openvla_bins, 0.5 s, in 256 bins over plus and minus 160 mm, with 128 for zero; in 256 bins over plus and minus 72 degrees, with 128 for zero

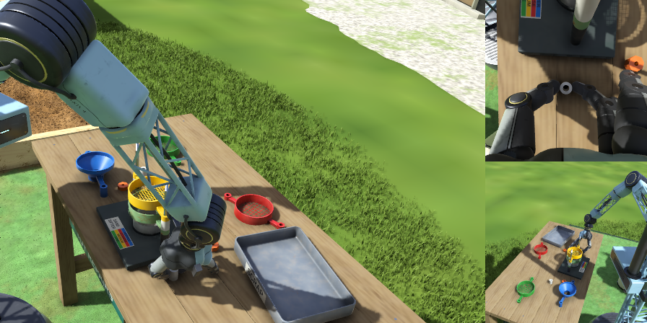R -167 265 1190, -32 54 77, 85 -19 48, 20, tips 0 -23 176, 30 104 173, 0 20 178, -30 100 175. Base. Camera 1652, 12 -85 -52

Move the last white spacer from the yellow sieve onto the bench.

128 128 128 128 128 128 57 128 121 128 128 141 119 128 135 128 128 147 114 128 128 128
